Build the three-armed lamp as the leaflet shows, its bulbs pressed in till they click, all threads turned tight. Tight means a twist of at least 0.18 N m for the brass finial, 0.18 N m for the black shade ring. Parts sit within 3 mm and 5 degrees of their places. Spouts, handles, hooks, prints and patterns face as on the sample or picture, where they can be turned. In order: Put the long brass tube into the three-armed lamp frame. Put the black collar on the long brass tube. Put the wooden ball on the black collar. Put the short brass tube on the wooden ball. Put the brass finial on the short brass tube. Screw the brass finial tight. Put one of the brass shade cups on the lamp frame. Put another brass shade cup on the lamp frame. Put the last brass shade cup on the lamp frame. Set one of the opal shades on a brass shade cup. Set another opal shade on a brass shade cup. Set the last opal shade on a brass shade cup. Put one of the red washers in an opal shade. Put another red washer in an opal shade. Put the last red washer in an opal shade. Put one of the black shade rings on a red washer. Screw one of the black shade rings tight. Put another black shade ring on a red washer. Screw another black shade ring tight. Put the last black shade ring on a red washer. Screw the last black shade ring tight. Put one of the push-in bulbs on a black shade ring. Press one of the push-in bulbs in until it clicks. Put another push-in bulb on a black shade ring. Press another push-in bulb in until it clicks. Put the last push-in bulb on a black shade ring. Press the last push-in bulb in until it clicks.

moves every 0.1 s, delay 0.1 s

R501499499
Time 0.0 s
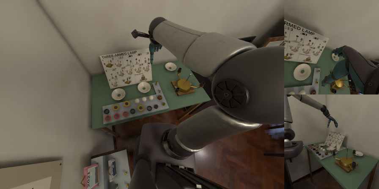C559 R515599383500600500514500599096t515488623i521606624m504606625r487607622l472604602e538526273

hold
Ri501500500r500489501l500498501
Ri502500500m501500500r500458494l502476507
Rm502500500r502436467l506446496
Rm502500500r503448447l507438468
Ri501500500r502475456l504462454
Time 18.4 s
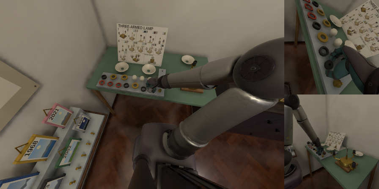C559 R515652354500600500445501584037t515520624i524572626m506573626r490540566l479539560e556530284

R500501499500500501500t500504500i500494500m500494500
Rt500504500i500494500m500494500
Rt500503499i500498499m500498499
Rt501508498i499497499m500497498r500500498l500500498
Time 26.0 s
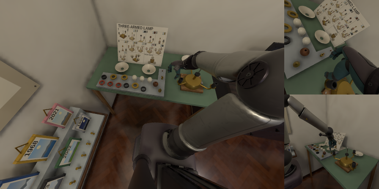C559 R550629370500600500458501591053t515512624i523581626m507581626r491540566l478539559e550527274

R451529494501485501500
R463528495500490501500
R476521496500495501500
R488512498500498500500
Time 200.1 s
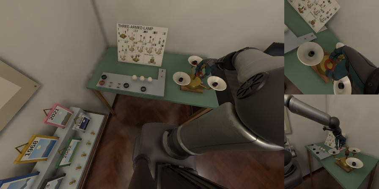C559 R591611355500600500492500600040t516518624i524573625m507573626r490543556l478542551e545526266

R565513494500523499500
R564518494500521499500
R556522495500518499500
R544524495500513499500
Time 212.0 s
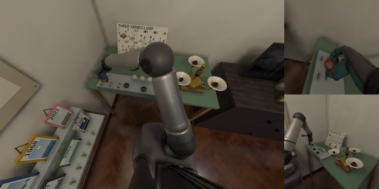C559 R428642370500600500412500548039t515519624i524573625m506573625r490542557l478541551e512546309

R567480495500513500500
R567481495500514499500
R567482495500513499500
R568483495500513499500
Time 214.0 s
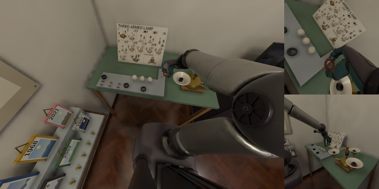C559 R543620364500600501472500596039t515519624i524573625m506573625r490542556l478541551e541526262

R562504496500509499500
R552507496
R535507497
R519505498
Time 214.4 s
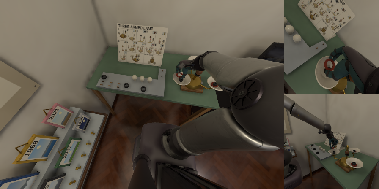C559 R564621363501600500483500598039t515519624i524573625m506573625r490542556l478541551e542526266

hold
hold
hold
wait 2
R499500499
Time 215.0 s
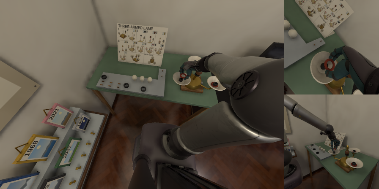C559 R569622363502600500483500599039t515519624i524573625m506573625r490542556l478541551e543526268

hold
hold
hold
R500508500
R500516500
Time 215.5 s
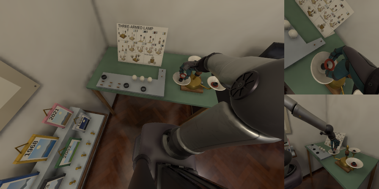C559 R568622363502600500483500599039t515519624i524573625m506573625r490542556l478541551e543526268

R500520499
R500518499
R500515499
R500512499t500506499i499496500m500497499r500501499
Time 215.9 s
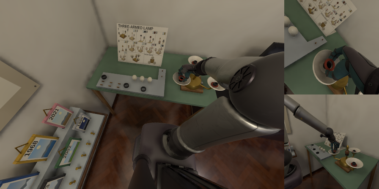C559 R568629363501600500483500599039t515519624i524573625m506573625r490542556l478541551e545526271

Rt500502500i500499500m500499500r500501500
R500501499t500499500i500501500m500501500r500499500
Rt500498500i500503500m500503500r500499500
Rm500502500
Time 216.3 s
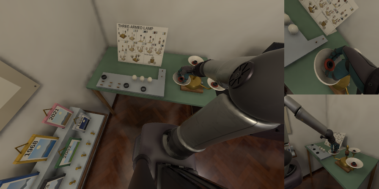C559 R568631363502600500483500599042t515517624i524574625m506574625r490542556l478541551e545526273

hold
Ri500501500m500501500r500499502l500499501
Rr500499506l500499503
Ri500501500m500501500l501497504
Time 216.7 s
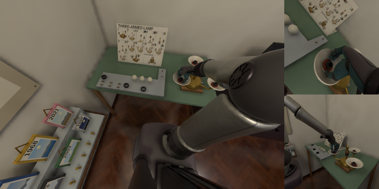C559 R568631363502600500483500599045t515516624i524576625m506576625r490541557l478541552e545526272

R498494499500499500500t500496500i500504500m500504500l501499505
R492485498500497500500m500504500r500500502
R479480497500492500500t500497500r500500502l500500503
R462482495500487501500r500500502
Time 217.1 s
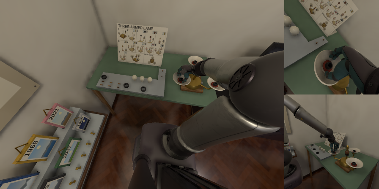C559 R567628363502600500481500598051t515513624i524580625m506580625r490541563l479539557e545526271

R448490494500483501500r500500502l500500502
R440497493500481501500r500500502l500500502
R438504493500480500500
R437508493500480500500
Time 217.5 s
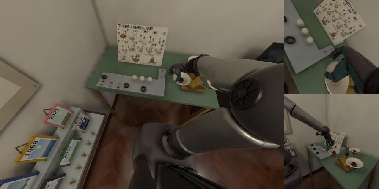C559 R550625361501600501462500593052t515513624i524580625m506581625r490541565l479539559e542526266

R438511493500480501500
R439513493499480501500
R440515493499481501500
R440518493500481501500
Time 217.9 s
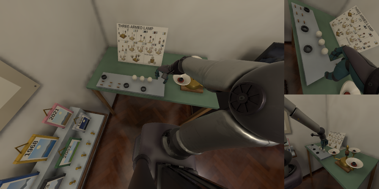C559 R528629359501600500441500581053t515513624i524580625m506581625r490541566l478539560e542526266

R441521493500481501500
R444525494500481501500
R453527495500484501500
R466527496500489501500
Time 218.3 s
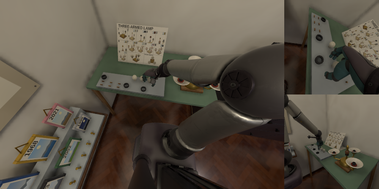C559 R508637357500600500425501566053t515513624i524580625m506581625r490541566l478539560e542527274

R480521497
R491512498
hold
hold
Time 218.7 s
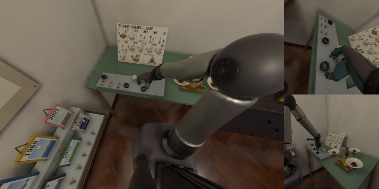C559 R501643356500600500420500560053t515513624i524580625m506581625r490541566l478539560e543528283

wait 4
R502499499
hold
hold
hold
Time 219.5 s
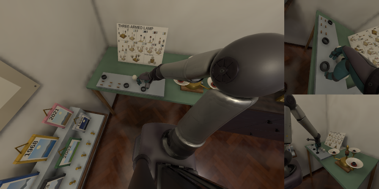C559 R501643356500600500420500561053t515513624i524580625m506581625r490541566l478539560e543528283

R501510499e498502508
R501520498
R501525498
R500522498t500506500i499495500m500495500
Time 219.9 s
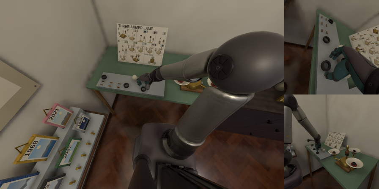C559 R501647356500600500420500561053t515513624i524580625m506581625r490541566l478539560e542529286

R500514499
R501508499i500495500m500495500
Rt500504500i500495500m500495500
R501501499t500503500i500495500m500495500
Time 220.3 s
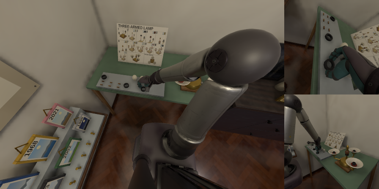C559 R501652356500600499420500561042t515518624i524575625m506575625r490541566l478539560e544531291

Rt500503500i500495500m500495500
Rt500501500i500499500m500500499
Rt500507499i500499499m500499499r500500499l500500499
Rt501511498i499497499m500497499r500500497l501500497
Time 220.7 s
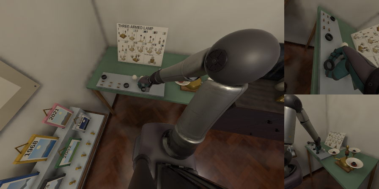C559 R501653356500600500420500561040t515518624i524572626m506573625r490541566l478539560e544531292

hold
Ri499495499m500495499r500500497l501501497
R501495499i500494499r500500497l501501497
R501488499
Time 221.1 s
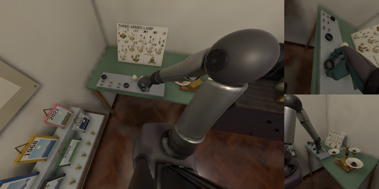C559 R501653356500600500420500561038t515520624i523573625m506573625r490541562l479540556e544531292

R506478502501501500500r500500497l500500498
R515468507500504500500l500500498
R529463513500508500500r500501497l500500498
R543462519500510500500
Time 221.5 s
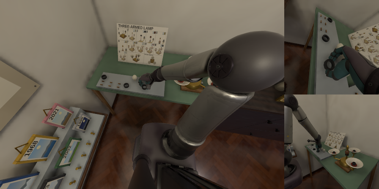C559 R504645357500600500422500563038t515520624i524572625m506573625r490540559l479540553e543529286

R553465524500511500500l500501498
R558468527500512500500r499501498
R559471528500512500500
R560474528500512500500
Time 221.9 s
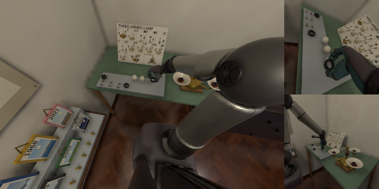C559 R521633366500600500431500572038t515520624i524572625m506573625r490542557l479541551e543527279

R561476529500512500500
R562478529500512500500
R562480529500512500500
R562481529500512499500
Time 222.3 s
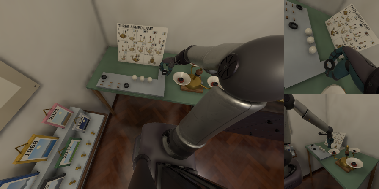C559 R542625376499600500442500581038t515520624i524572625m506573625r490542556l479541551e545528281

R563482530500512499500
R563484530500512500500
R563485530500512500500
R563487529500512500500
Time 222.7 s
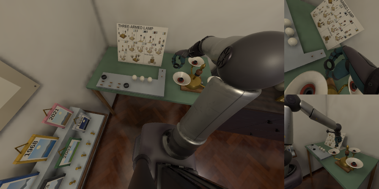C559 R563620387499600500454500589038t515520624i524572625m506573625r490542556l479541551e549530288

R564489530501512500500e516515531
R564492530501512500500
R564496530501511500500
R563501530500511499500
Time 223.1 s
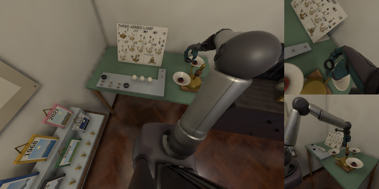C559 R585616397499600500467500594038t515520624i524572625m506573625r490542556l479541551e555535299

R557507527500509499500
R546512522
R531511514
R516507506501501500500
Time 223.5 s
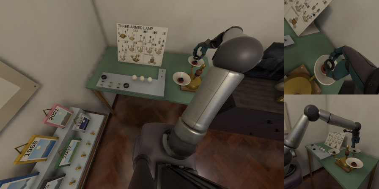C559 R603619406500600499476501597038t515520624i524572625m506573625r490542556l479541551e563544310

hold
hold
hold
hold
hold
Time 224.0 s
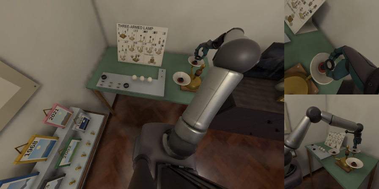C559 R606620408500600500477500597038t515520624i524572625m506573625r490542556l479541551e566546312

R498499499
hold
hold
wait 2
R501509499
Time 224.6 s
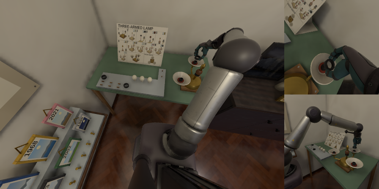C559 R605620408500600500477500597038t515520624i524572625m506573625r490542556l479541551e566546312

R501517498
R501522498
R501519498
R501515499
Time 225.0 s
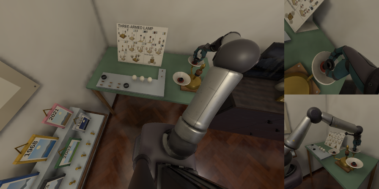C559 R605626407499600500477500597038t515520624i524572625m506573625r490542556l479541551e567547313

R500513499
R500509499
R500504499t501507499i499496499m500496499r500501500l500501500
R500500499t500503500i500499500m500499500
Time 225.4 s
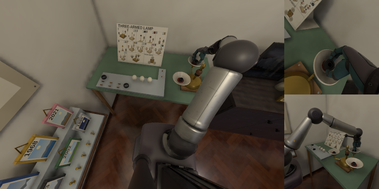C559 R606630407500600500477500597038t515520624i524572625m506572625r490542556l478541551e568548313

R500498499t500499500i500501500m500502500r500499500l500499500
Rt500497500i500504500m500504500r500499500l500499500
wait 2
R500498499i500502500m500502500r500499502l501499502
R500492499r500499506l501499505
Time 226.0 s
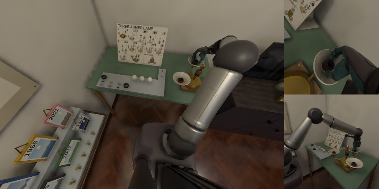C559 R606629407500600500477500597044t515517624i524576625m506576625r490541556l478541551e568548313

R501487499501500500500r500499505l501499504
R505486495505500501500
R510490491509500502500r500500502l500500502
R515494487514500503500r500500502
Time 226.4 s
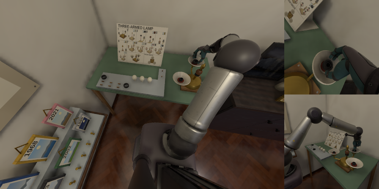C559 R606626407499600502476498597046t515516624i524577625m506578625r490540561l479539555e568547312

R518496485517500504500r500500502
R518496485518500504500r500500502l500500502e520495478
R516496487516500504500r500500502
R511497491511500502500r500500502
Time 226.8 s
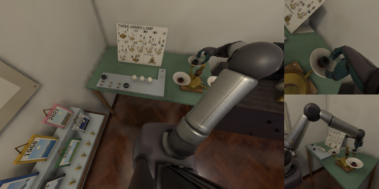C559 R611625404495598519477480595046t515516624i524577625m506578625r490540564l478539557e574545304

Rl501500501
Rr500500501l501500501
hold
hold
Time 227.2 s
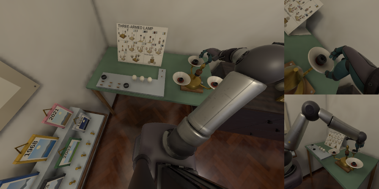C559 R614624402493596529477471593046t515516624i524577625m506578625r490540566l479539559e576544301

Rt504501501i500504501m500501501
Rt528515499i501521499m500511502r500499505l500500501
Rt549538487i502541491m500533502r498509535l499500516
Rt549559469i502556475m499561487r494551554l493521540
Rt523573454i501544474m498561476r493595532l483564537
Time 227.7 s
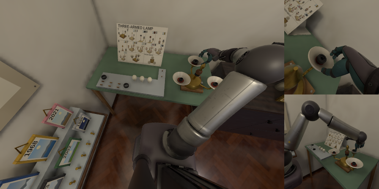C559 R615624402494596528477471593055t542524624i525598624m507591628r490539576l479538563e576544302

Rt493556460i500521485r494595497l481578512
Rt485532477i500509491r498558477l485559490
Rt492510493i499500500m499503497l495521490
Rt497494505i494480517m499479515r500496503l498504497
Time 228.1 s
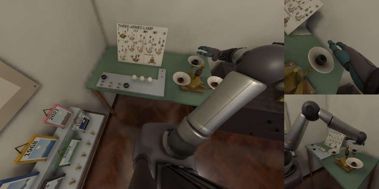C559 R614624402493596528477471593031t562600576i526640600m505651605r482639603l460613594e576544301

Rt493479513i491445529m499432520r502451521l502483510
Rt482465512i492419523m501401488r506409502l511442507
Rt470456502i497429508m502418459r507410463l518425478
Rt471463494i500457497m503460455r505446451l515443459
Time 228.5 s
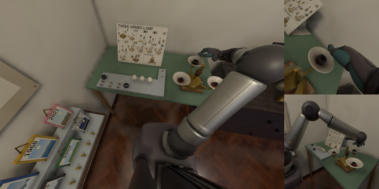C559 R614624402493596528477471593000t552583588i517592627m504584623r485593620l463595603e576544301

Rt480475495i501484497m501491477l510479462
Rt490489495i500495499m500498493r501498490
Ri501496499m500499495r500500494l501501494
R499502499t498498498i500498499m500500496r500501495
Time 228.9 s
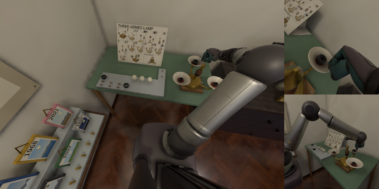C559 R614624402493596528477471593000t523546582i517550625m506544579r490539571l478538562e576544301

R499508499
R499514499
R499517499t499500500i500499500
R490514498i500498500
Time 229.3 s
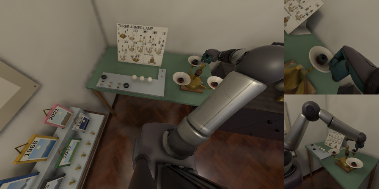C559 R614626402493596528477471593000t522544581i517548624m506544575r490540566l478539559e577545302

R472509496i500499500
R461503499
R461500506500500500500i500501500
R468500519i499505502
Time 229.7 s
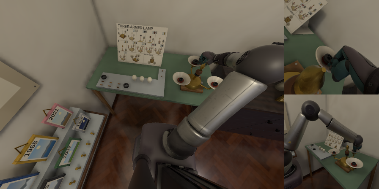C559 R608630401494596529478471593000t521544580i518543623m506544575r490540566l478539559e576543301

R477499532i499505502
R497499534500500500500i499505502
R522500524i499505502
R536500508i500502501
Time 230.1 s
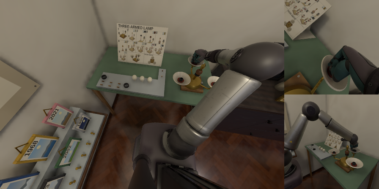C559 R599630410493596528477471593000t521544580i517547624m506544575r490540566l478539559e574544305

R537499493
R531499479
R522498467i500496499
R504498465i500495499
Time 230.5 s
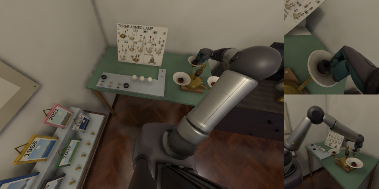C559 R610630410493596528478471593000t521544580i516555627m506544575r490540566l478539559e578548306

R478499474i501494498e487483484
R463500490i501495498
R460501505
R467500519i500501500
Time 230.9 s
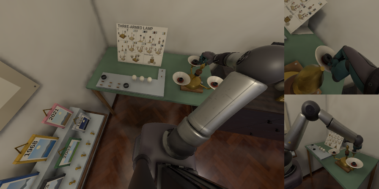C559 R608630401493596529478471593000t521544580i518544623m506544575r490540566l478539559e576544301

R477499531
R496499534i499504502
R521501524i499504502
R535501508
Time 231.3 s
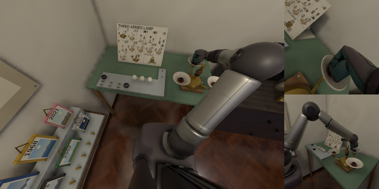C559 R600630409493596528478471593000t521543581i518544623m506544575r490540566l478539559e574545305

R537500493i499503501
R532499478
R523498466
R504498465i501496499
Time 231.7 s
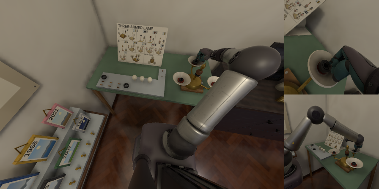C559 R610631410493596528478471593000t521544580i516554626m506544575r490540566l478539559e578549306

R478500474i501495499
R463501490i501496499
R459502505
R467501519
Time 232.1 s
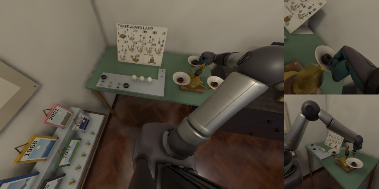C559 R608630401493596529478471593000t521544580i518544623m506544575r490540566l478539559e576544301

R477498531i499504502e490506519
R496498533
R521500525i499506502
R536502508
